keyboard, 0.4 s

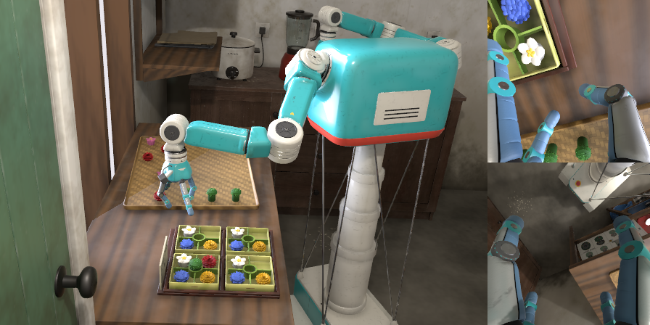R 337 512 1926, 0 100 0, -94 0 -33, 126, tips 0 -73 123, 72 0 123, 0 72 123, -72 0 123. L -147 714 1224, 4 100 -8, -87 0 -49, 37, tips 0 25 123, 91 0 113, 0 -25 123, -93 0 111. Base. Camera 792, 2 43 90, 100 -5 0

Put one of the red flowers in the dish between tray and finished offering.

L> a34 w61 e15 x1
